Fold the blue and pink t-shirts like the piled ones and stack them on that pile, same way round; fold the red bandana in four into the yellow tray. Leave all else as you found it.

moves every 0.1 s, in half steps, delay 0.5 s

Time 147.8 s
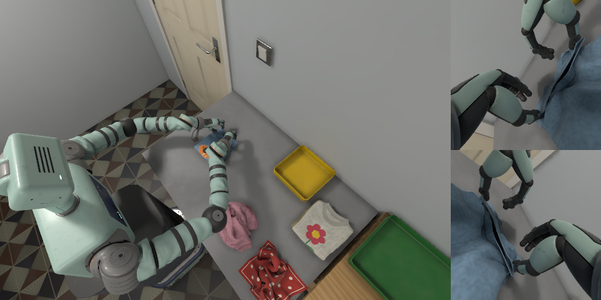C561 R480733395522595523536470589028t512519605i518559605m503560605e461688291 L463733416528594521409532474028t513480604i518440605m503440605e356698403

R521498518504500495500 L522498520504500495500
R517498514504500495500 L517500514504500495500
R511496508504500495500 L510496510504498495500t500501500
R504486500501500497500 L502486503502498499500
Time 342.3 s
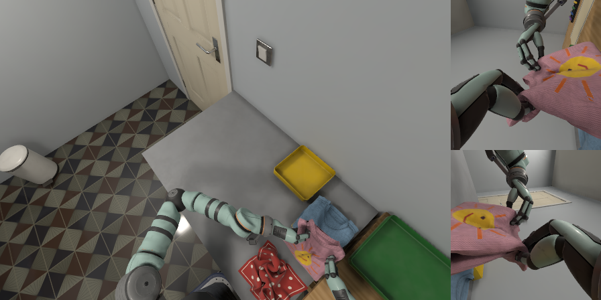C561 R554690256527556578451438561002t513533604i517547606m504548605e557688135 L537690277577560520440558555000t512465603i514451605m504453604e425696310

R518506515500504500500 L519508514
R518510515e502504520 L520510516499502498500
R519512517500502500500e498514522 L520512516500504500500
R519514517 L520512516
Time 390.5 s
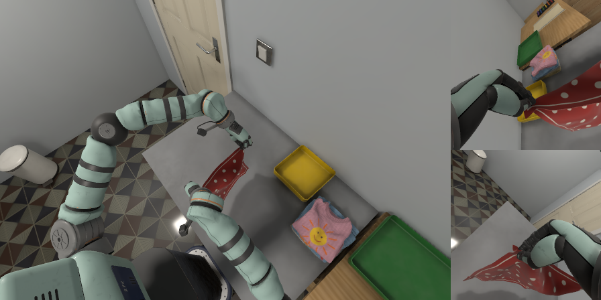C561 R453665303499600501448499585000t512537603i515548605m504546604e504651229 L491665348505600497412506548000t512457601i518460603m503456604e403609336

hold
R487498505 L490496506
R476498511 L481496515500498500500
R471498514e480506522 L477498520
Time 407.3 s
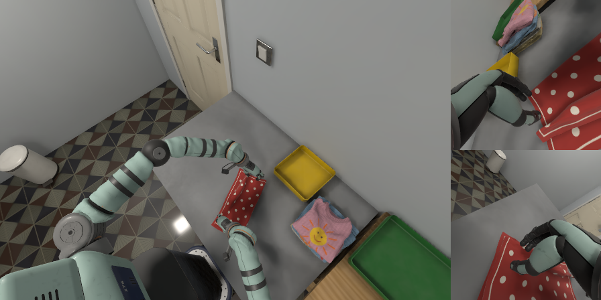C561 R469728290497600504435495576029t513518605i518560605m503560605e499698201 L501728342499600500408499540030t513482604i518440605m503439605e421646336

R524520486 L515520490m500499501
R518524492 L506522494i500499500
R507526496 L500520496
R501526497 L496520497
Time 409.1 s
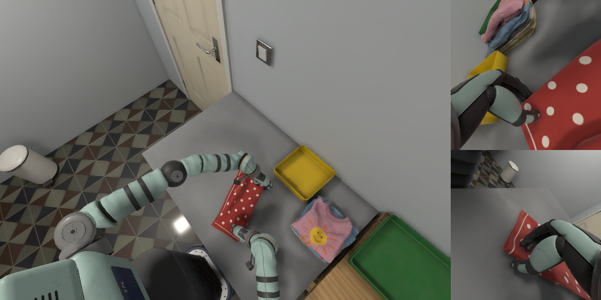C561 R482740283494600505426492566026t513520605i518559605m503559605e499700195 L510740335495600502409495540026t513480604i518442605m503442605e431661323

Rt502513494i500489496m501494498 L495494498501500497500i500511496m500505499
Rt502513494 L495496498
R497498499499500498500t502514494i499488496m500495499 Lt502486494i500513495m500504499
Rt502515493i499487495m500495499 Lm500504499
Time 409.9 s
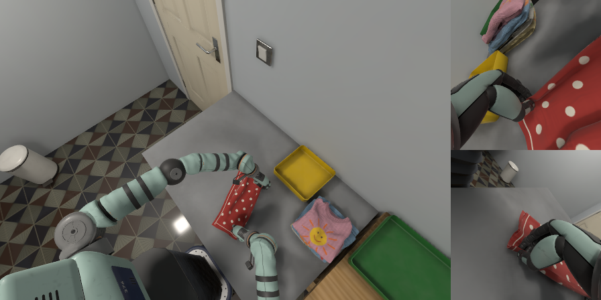C561 R481740283494600505426492566000t514538600i518549603m504549603e499700195 L510740335497600502409496540000t514463600i517452604m504453603e430660325

Rt503517492 L496498500499500498500
Ri498486494 Lt501482491m500507497
Rt503517491i498485493m500493497
Rt503517491 Lt503481491i502518492
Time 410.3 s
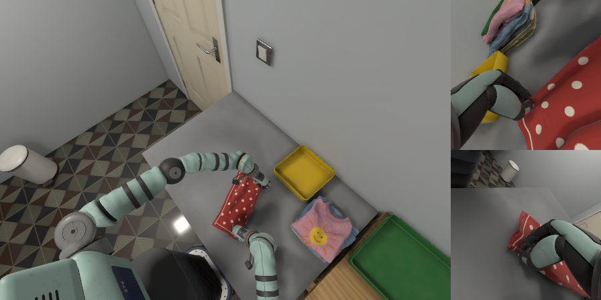C561 R481740283495600505425493566000t513538601i518549604m504548603e499700195 L510740335498600501409497540000t513463601i516452604m504454604e430660326

R497500499
Ri498485494 L497496499
Rt504517491 Lm501507497
Lt502481490i499519491
R499498498t504518491i497486494m501493497
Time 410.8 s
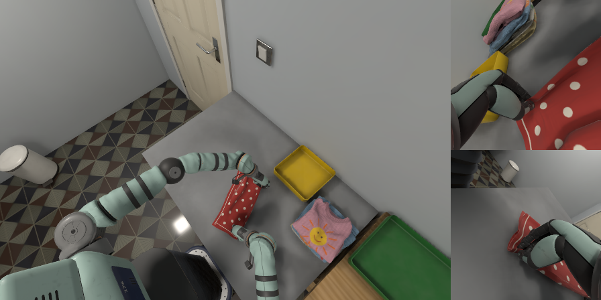C561 R481740283495600505425493566000t512539601i519548604m503548604e499700195 L509740335498600500409498540000t512463601i514452605m503455603e429660326

R497490499 L495490498
R494480501 L492480498
R490470503499502498500m501492497 L490472499500502500500
R489466501t504519490i498485493 L489470501t501480490
R488464502 L488468502
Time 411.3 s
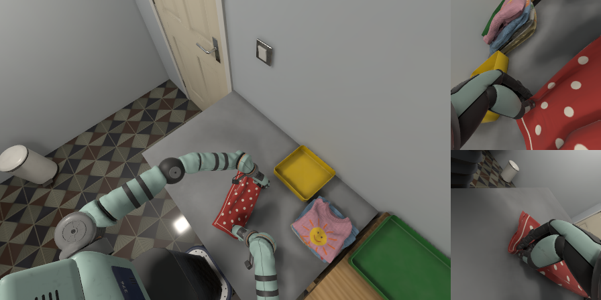C561 R481740283495600505425493566000t512539601i520546604m503547604e499700195 L509740335498600501409498540000t515463602i518452605m504455604e429660326

R485462506 L487464501499500498500
R484460509i494489494m500491496 L487464501499502498500
R483460510501502502500i494490495 L487462505
R482462512501504502500 L484462509499502498500
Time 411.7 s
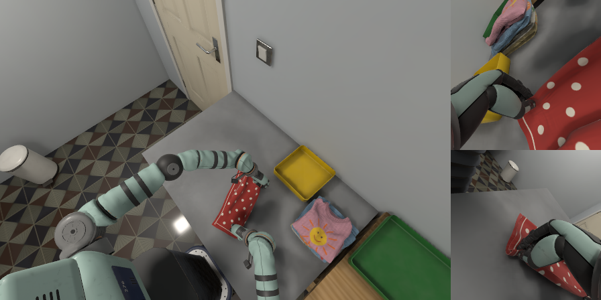C561 R480736284495600504426494567000t512539601i519546604m504547604e500698196 L508736335498600501409498541000t515463602i518452605m504455604e428655329

R479462516500504500500i497488494e499490523 L484462509
R475462521500504500500 L482462512500502500500
R472462524500504500500 L479462516500502500500
R469464526499504498500 L477462517499504498500
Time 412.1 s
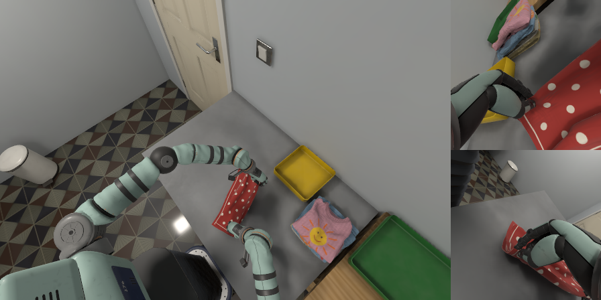C561 R477729285496600504426494567000t512541601i522543603m504547604e502695198 L506730336499600500409499542000t515462602i519452605m504455604e425649332

R465466528499506498500i494490495 L478462519
R466466530500506500500 L476464523498504501500
R465466531500504500500 L474464523
R465468528500504500500i496488494 L476464523499502498500
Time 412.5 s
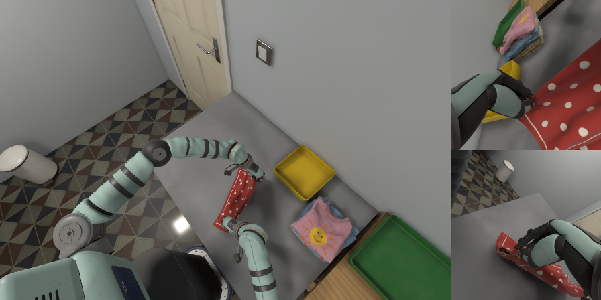C561 R473721289495600505428493569000t512541601i523543603m504547605e503692202 L503722339500600500410500543000t515462602i519452605m504455604e422642335

R467468527500506500500 L477464520499504498500
R467466527502506499500i498487493 L477466520500504500500
R471468525502504499500i501486493 L478466519
R471470523500504500500t506518491 L479468516501502502500
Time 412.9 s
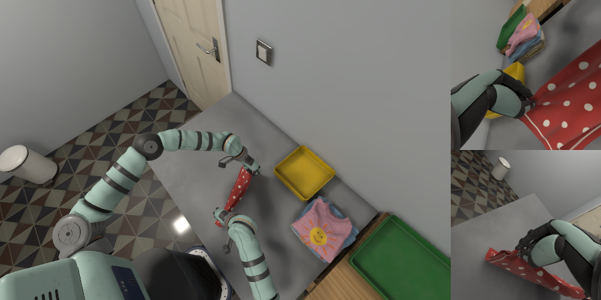C561 R465713297496600504431495572000t511541601i520544604m504547605e502687213 L498714344501600499411501545000t515462602i519452605m504455604e415636339

R471472523500504500500 L481470515
R473474522502504499500m500489495 L481470515501502502500
R477474520503504501500 L483472514501502502500
R477476517501504502500t506518490i499486493e484492525 L483474511501502502500
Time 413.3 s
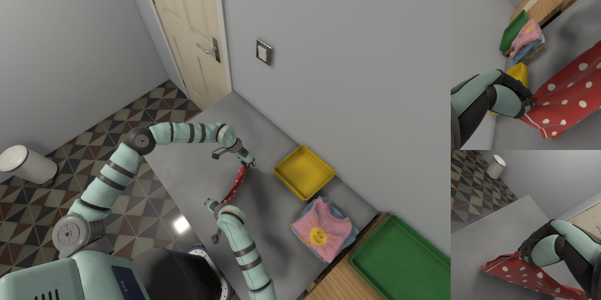C561 R458706304497600504434495575000t510541601i519544604m504548606e500682221 L493707350501600499412502547000t515462602i519452605m504455604e410632341

R479480516 L485476510
R483482514500502500500 L487478510500502500500
R483482511502502499500 L489482509
R490488506502502499500 L493488504
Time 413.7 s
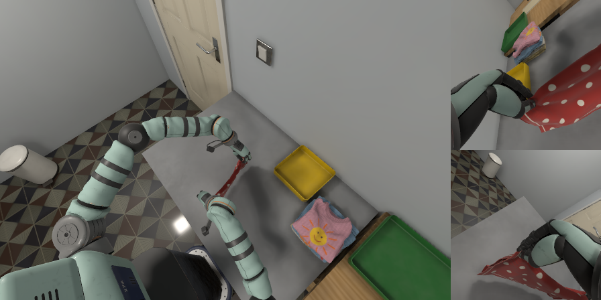C561 R453701309497600504436495577000t509541601i517544604m503549606e497678227 L489701354500600500413501549000t515462602i519452605m504455604e407629342

hold
L500496496501500502500
hold
hold
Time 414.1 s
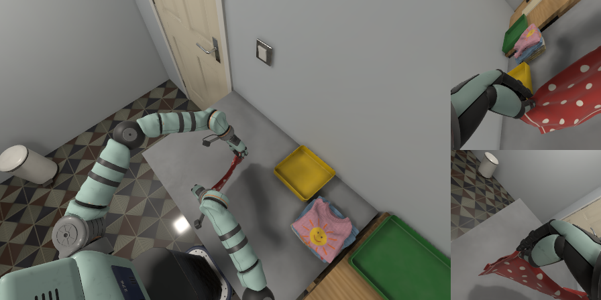C561 R449698313496600504437495578000t510541601i519544604m502549606e495677231 L487697357500600500413500550000t515462602i519452605m504455604e405627343

L498496497
hold
hold
hold
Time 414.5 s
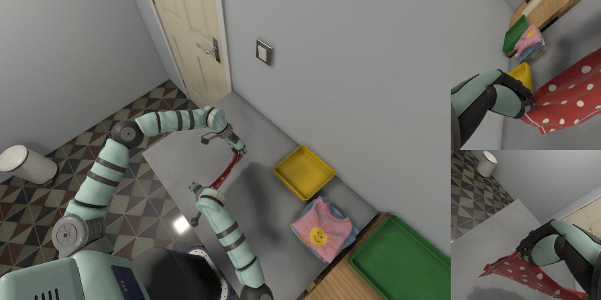C561 R447697314497600504438495578000t510541601i519544604m502549606e494676232 L486696357500600500413500550000t515462602i519452605m504455604e405627343

hold
hold
hold
hold
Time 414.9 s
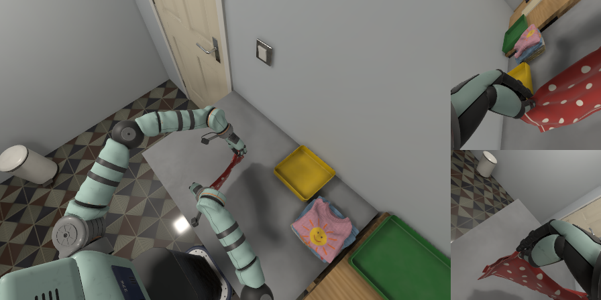C561 R447697314497600504438495578000t510541601i519544604m502549606e494676232 L486696358500600500413500550000t515462602i519452605m504455604e405627343

hold
hold
hold
hold
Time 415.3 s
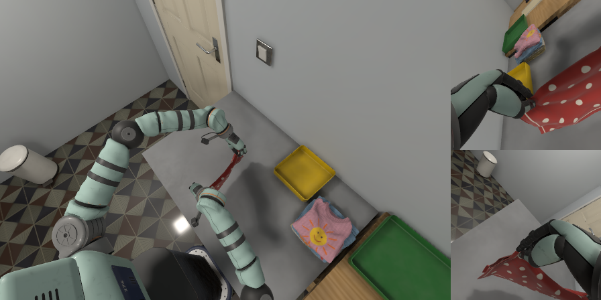C561 R447697314497600504438495578000t510541601i519544604m502549606e494676232 L486696357500600500413500550000t515462602i519452605m504455604e405627343

hold
R500496496 L500496496
R508496489 L506496490
R516496484 L515496482
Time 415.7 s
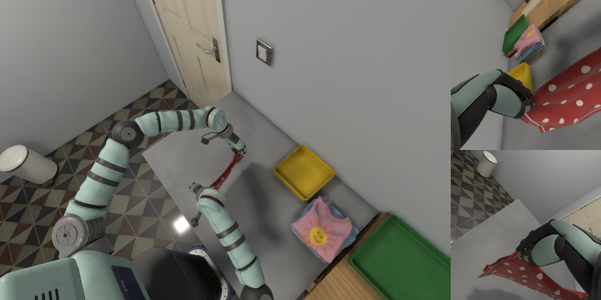C561 R447697314497600504438495578000t510541601i519544604m502549606e494676232 L486696357500600500413500550000t515462602i519452605m504455604e405627343

R521496479 L520496478
R520496478 L520496478
R521498479 L520496478
R521498479 L521496479
R521498479 L520498478
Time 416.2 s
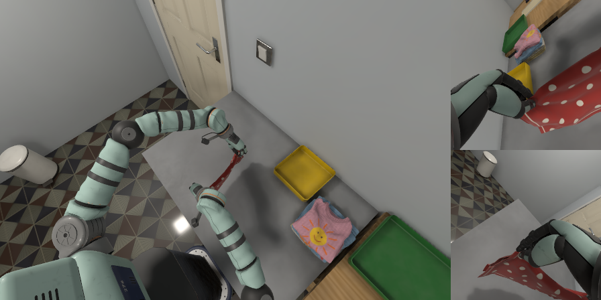C561 R449697313497600504438495578000t510541601i519544604m502549606e496676231 L487696357499600500413500550000t515462602i519452605m504455604e406627342

R521498477 L521498477
R523498476 L523496476
R523498476 L523496476
R523498476 L522498474
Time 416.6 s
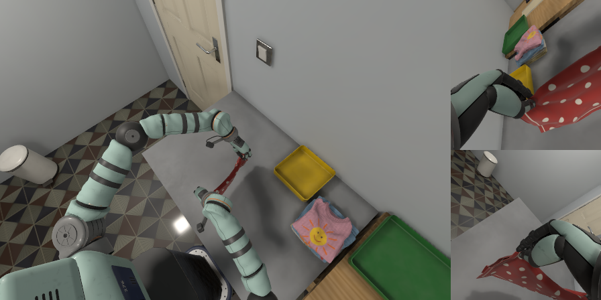C561 R453697310497600504438495578000t510541601i519544604m502549606e498676228 L491696353499600500413499550000t515462602i519452605m504455604e409627341

R523498476 L522498474
R525498475 L523498476
R528500476e510508476 L525498475
R527500474e509510475 L526500472
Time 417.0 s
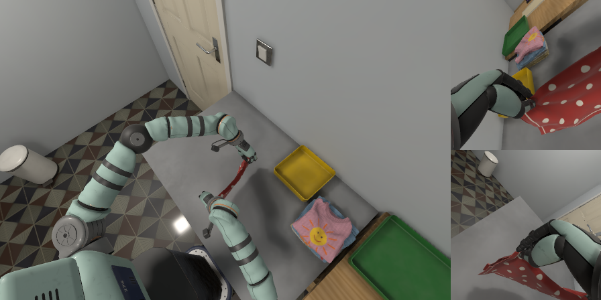C561 R458697305497600504438495578000t510541601i519544604m502549606e503677221 L497696348499600500413499550000t515462602i519452605m504455604e414628338

R528500473 L527500471
R531504469 L530504467
R532506466 L532506466
R533508468 L532508466
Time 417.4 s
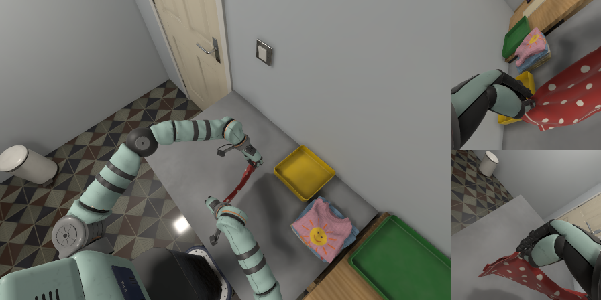C561 R464697300497600505438495578000t510541601i519544604m502549606e505678216 L502697343499600500413499550000t515462602i519452605m504455604e418629335

R530510472 L529510470
R522512478497500499500 L521512477501500497500
R515512485 L514512483
R502516495 L500514496
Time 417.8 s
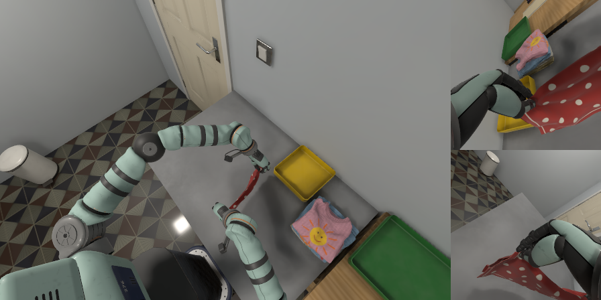C561 R471698293497600504438495578000t510541601i519544604m502549606e508680208 L509698337499600500413499550000t515462602i519452605m504455604e424631331

R490520506500500500500 L488520507
R479522516 L476522515500500500500
R471522523 L470522521
R470520524 L470518524499500498500
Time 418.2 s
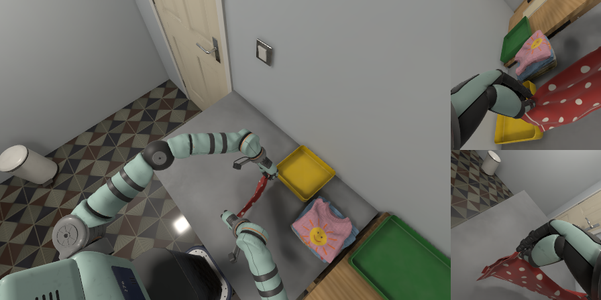C561 R476701288497600504438495578000t510541601i519544604m502549606e510681203 L515701331500600500413500550000t515462602i519452605m504455604e429634327

R471514523499500498500e480516530 L469514522497500495500
R470510524498500497500 L469510522497500495500
R470508524498500497500 L468508525497500495500
R470508524498500497500 L468508525497500495500
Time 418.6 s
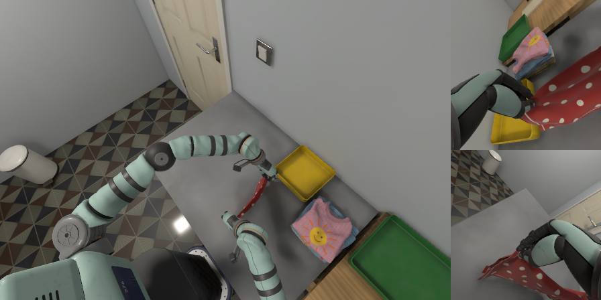C561 R475706289497600503438495578000t510541601i519544604m502549606e508683203 L514705333500600500413500550000t515462602i519452605m504455604e428637328

R469508522 L467508523496500493500
R469508522499500498500 L469508522496500493500
R471510523496500497500 L470508521497500495500
R473512522496502497500 L470512521497500495500
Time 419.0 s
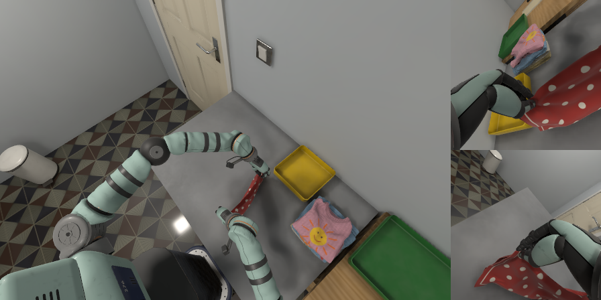C561 R468710296498600502438497578000t510541601i519544604m502549606e503686211 L507710339503600498413504550000t515462602i519452605m504455604e421639336

R474512519496500497500 L472512520496500493500
R474514519497500495500 L474514519495500491500
R476514518497500495500 L476516518495500491500
R476516518496500497500 L473516517496500493500
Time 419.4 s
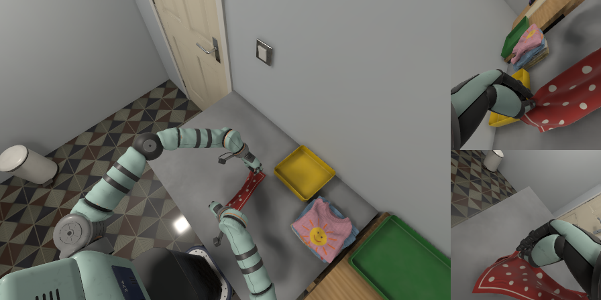C561 R462713301500600500438500578000t510541601i519544604m502549606e500686218 L500712344508600496414509550000t515462602i519452605m504455604e414641341

R477516517496500497500 L475516516496500493500
R478518514495500496500 L476516515495500491500
R478518514 L478518514495500491500
R480516513498500497500 L478518514496500493500
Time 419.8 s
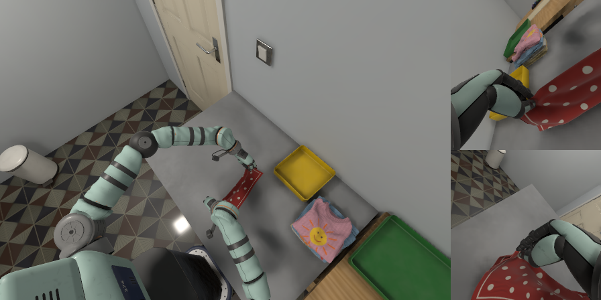C561 R456716306503600496438504578000t510541601i519544604m502549606e495686224 L495716350514599492414516549000t515462602i519452605m504455604e407646345

R480516513495500496500 L480518513496500493500
R482518512 L482516512496500493500
R483516511498500497500 L482516512496500493500
R483516511498500497500 L483516510496500493500
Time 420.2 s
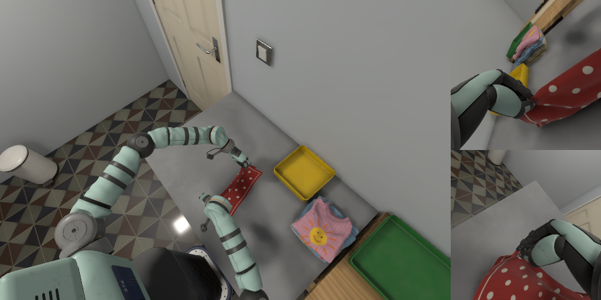C561 R452720310505600493438508578000t510541601i519544604m502549606e492685229 L491720353519598489415522548000t515462602i519452605m504455604e403650346

R483516511498500497500 L483518510497500495500
R485518510498500497500 L483518510497500495500
R486516508496500497500 L485516510498500492500
R486516508 L486516508498500492500
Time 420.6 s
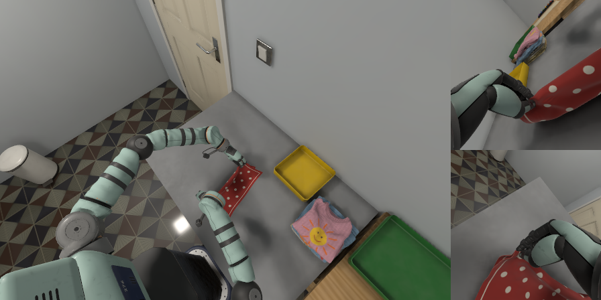C561 R448725314507599490438512578000t510541601i519544604m502549606e487686233 L486724357524596486417528548000t515462602i519452605m504455604e400656348

R488514507499500498500 L487514505497500495500
R492508502 L490506503
R497500499
L500496496
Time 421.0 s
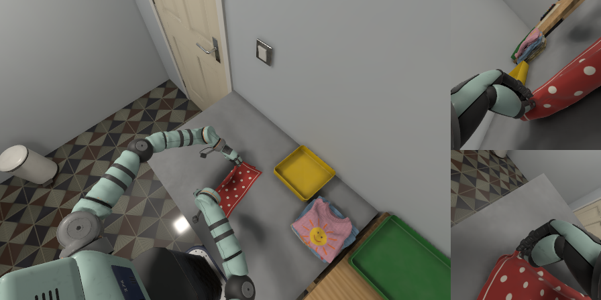C561 R444730317510599487439516577000t510541601i519544604m502549606e481686238 L483729360529594483418534547000t515462602i519452605m504455604e397663347

hold
hold
hold
R496504500503500501500e499494503 L494504501503500505500
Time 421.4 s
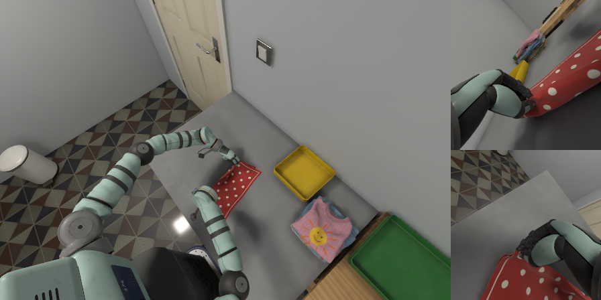C561 R442733319511598486439518577000t510541601i519544604m502549606e478686239 L481732362532593481420537546000t515462602i519452605m504455604e397665347

R491510505506500503500e501496502 L491510505507500512500
R490512506508502507500e499502498 L490512506510500515500
R491514505509502509500e498506497 L490512506511500517500
R491512505509500509500e498506497 L490510503511500519500
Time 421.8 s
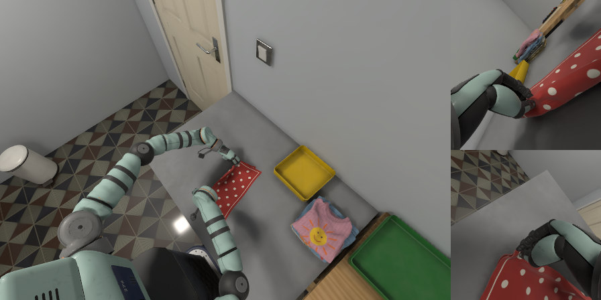C561 R442733319511598486439517577000t510541601i519544604m502549606e478686239 L481732362532593481420537546000t515462602i519452605m504455604e397666347

R490510503508500507500e501506497 L494508501511500519500
R492506502508500507500e503504496 L496504500509500516500
R496504500508500507500e503502496 L496500500508500514500
R497500499 L497498499505500509500
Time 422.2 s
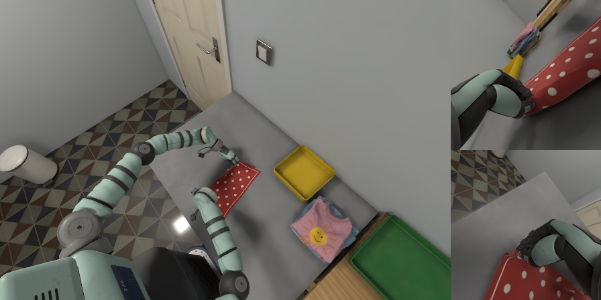C561 R441736320507599491439512578000t510541601i519544604m502549606e478686239 L479736364524596487417528548000t515462602i519452605m504455604e398665346

hold
hold
hold
Rt506516492i498488494m502490495 L498496497501500502500t501483491i498517492
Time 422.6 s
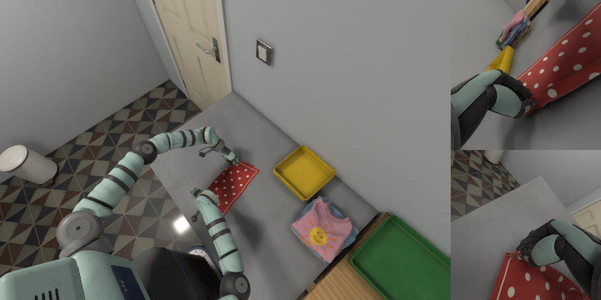C561 R439739322501600498438503579000t510541601i519544604m502549606e479687238 L477738366510599494414512549000t515462602i519452605m504455604e402661346

Rt504505498i498495498m501494497 Lt500493497i498510496m499502499
R498496497t503489502i499506501m501502499 L498496497501500502500t499508502i500498500m499493501
Rt503488503m500501499 Lt499509502m499494501
R497498499503500501500t504481503i500512501m501506499 L498496497503500501500t499516502i501491500m500489501
R497498499t503489502i500506501m500502500e503494505 L498496497504500503500t499508501i500496500m500497500
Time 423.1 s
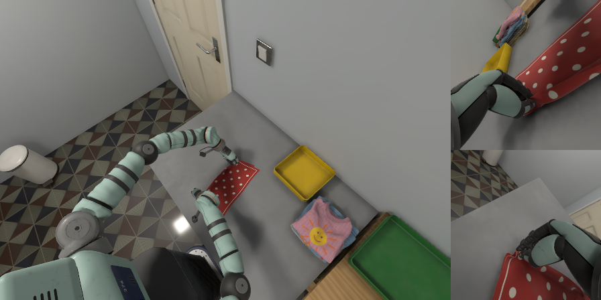C561 R439739322501600498438502579000t510541601i519544604m502549606e479687238 L477738366509599495414510550000t515462602i519452605m504455604e403661345

R497496499t501491501i500508501m500507500 L496494497t500508501i500493500m500494500
Rt500498500i500502500m500503500 L497494499501500502500t500502500i500498500m500498500
R497496499t499496500i500505500m500506500 L497496499501500502500t500505500i500495500m500495500
R496496500i500503500e499490507 L496496497501500502500
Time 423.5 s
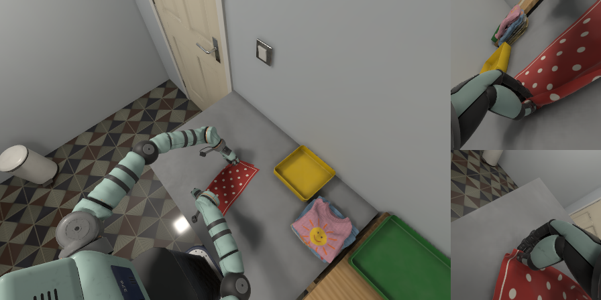C561 R438739322501600498438502579004t512532603i517549605m503550605e479687238 L477738366508600495414509550006t513469604i518451605m503450605e403661345

R496496500e502486508 L495496498502500503500
R497496499501500502500e501488506 L494496501
R496496500t500499500e498490505 L494494501501500502500
R494498501503500501500e496490509 L494494501
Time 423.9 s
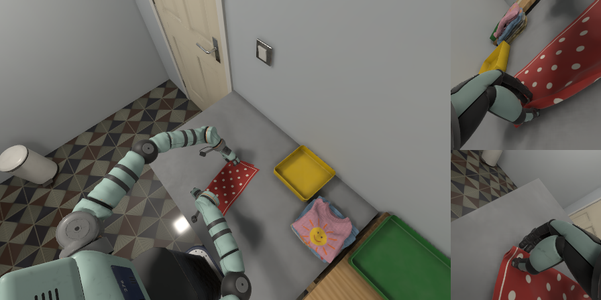C561 R438739323501600499438501579021t513523604i518556605m504557605e480686238 L476738366506600497414507550022t512478604i518444605m503444605e403660345

R490498506e494490510 L490496503501500502500
R488496507e491490512 L487496505
R488494507501498502500e488490511 L487496505501500502500
R488496507e488490511 L486494508
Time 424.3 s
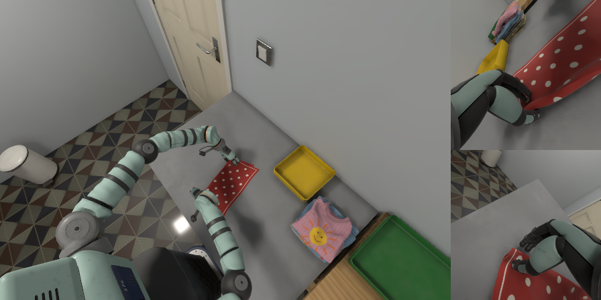C561 R437739323500600499438500579026t512520604i518559606m504559605e480684239 L476738367504600497413505550027t512480604i518441605m503441605e403659346

R488496507503500501500e488490511 L486494508501500502500
R488496507e490490510 L488496507502500503500
R489494504503500501500e490490510 L489494504
R491492505e491490509 L490492503
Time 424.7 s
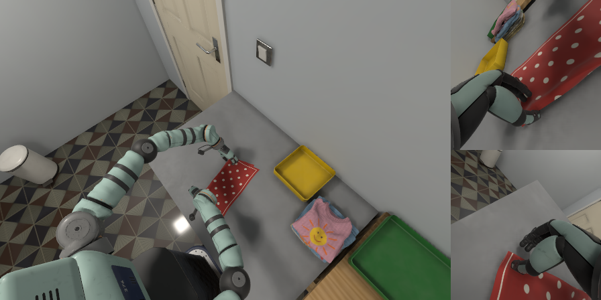C561 R435739326499600501438499578027t512520604i518559606m504559605e479681242 L473738369503600498413504550027t512481604i518441605m503441605e402659346

R493488504501500502500e493486508 L492486502501500497500
R492482502e496482509 L491482500
R494476501e499478510 L491476500499500498500
R494472501e500476509 L492472502499500498500
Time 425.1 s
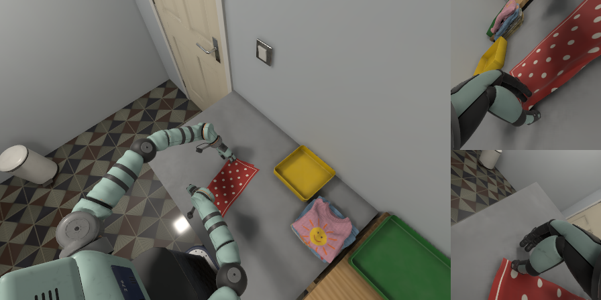C561 R432738328498600502438497578027t512520604i518559606m504559605e477678244 L471738371501600499413502550027t512481604i518441605m503441605e401659346

R494468501e501472511 L494468501498500497500
R496470500e501468511 L496468500
R497480499 L496480497
hold
